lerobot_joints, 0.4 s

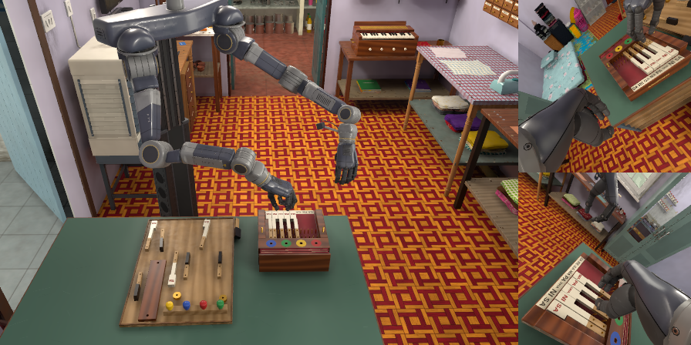R joints 25 39 -57 67 46 -51 -26, 591 -62 978, 8 3 -100, 70 71 8, 20, tips 15 30 124, 24 64 126, 7 65 126, -10 41 61, -21 39 57. L joints 23 63 -62 32 79 -62 -52, 647 199 990, -13 4 -99, -64 76 12, 20, tips 15 -29 124, 21 -64 125, 4 -64 126, -12 -65 122, -28 -67 109. Torso joints 777. Base. Camera 1282 -953 1890, -55 62 -56, 75 67 0
{"right_j1.pos": 24.7, "right_j2.pos": 38.8, "right_j3.pos": -56.8, "right_j4.pos": 67.0, "right_j5.pos": 46.4, "right_j6.pos": -51.2, "right_j7.pos": -25.8, "right_grip.pos": 21, "right_thumb_x.pos": 15.2, "right_thumb_y.pos": 29.7, "right_thumb_z.pos": 124.5, "right_index_x.pos": 23.9, "right_index_y.pos": 64.1, "right_index_z.pos": 125.7, "right_middle_x.pos": 6.5, "right_middle_y.pos": 64.7, "right_middle_z.pos": 125.8, "right_ring_x.pos": -10.0, "right_ring_y.pos": 40.9, "right_ring_z.pos": 61.5, "right_little_x.pos": -21.3, "right_little_y.pos": 38.7, "right_little_z.pos": 57.1, "left_j1.pos": 22.8, "left_j2.pos": 62.5, "left_j3.pos": -62.2, "left_j4.pos": 31.6, "left_j5.pos": 79.3, "left_j6.pos": -62.4, "left_j7.pos": -52.1, "left_grip.pos": 21, "left_thumb_x.pos": 14.8, "left_thumb_y.pos": -29.1, "left_thumb_z.pos": 124.4, "left_index_x.pos": 20.9, "left_index_y.pos": -64.1, "left_index_z.pos": 125.0, "left_middle_x.pos": 4.1, "left_middle_y.pos": -64.3, "left_middle_z.pos": 125.5, "left_ring_x.pos": -12.4, "left_ring_y.pos": -64.9, "left_ring_z.pos": 121.7, "left_little_x.pos": -27.6, "left_little_y.pos": -67.3, "left_little_z.pos": 109.4, "t1.pos": 777.4, "forward.pos": 0.0, "left.pos": 0.0, "turn_left.pos": 0.0}

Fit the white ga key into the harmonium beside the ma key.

{"right_j1.pos": 49.1, "right_j2.pos": 24.1, "right_j3.pos": -62.7, "right_j4.pos": 86.3, "right_j5.pos": 43.0, "right_j6.pos": -61.6, "right_j7.pos": -35.3, "right_grip.pos": 21, "right_thumb_x.pos": 15.1, "right_thumb_y.pos": 29.4, "right_thumb_z.pos": 124.5, "right_index_x.pos": 23.9, "right_index_y.pos": 64.6, "right_index_z.pos": 125.8, "right_middle_x.pos": 6.5, "right_middle_y.pos": 64.8, "right_middle_z.pos": 125.8, "right_ring_x.pos": -10.0, "right_ring_y.pos": 41.0, "right_ring_z.pos": 64.9, "right_little_x.pos": -21.3, "right_little_y.pos": 38.6, "right_little_z.pos": 59.7, "left_j1.pos": 22.6, "left_j2.pos": 62.6, "left_j3.pos": -62.1, "left_j4.pos": 31.2, "left_j5.pos": 79.4, "left_j6.pos": -62.4, "left_j7.pos": -52.2, "left_grip.pos": 21, "left_thumb_x.pos": 14.6, "left_thumb_y.pos": -29.7, "left_thumb_z.pos": 124.8, "left_index_x.pos": 20.9, "left_index_y.pos": -64.3, "left_index_z.pos": 125.1, "left_middle_x.pos": 4.2, "left_middle_y.pos": -65.0, "left_middle_z.pos": 124.9, "left_ring_x.pos": -12.4, "left_ring_y.pos": -64.9, "left_ring_z.pos": 121.7, "left_little_x.pos": -27.6, "left_little_y.pos": -67.4, "left_little_z.pos": 109.4, "t1.pos": 777.6, "forward.pos": 0.0, "left.pos": 0.2, "turn_left.pos": 0.0}
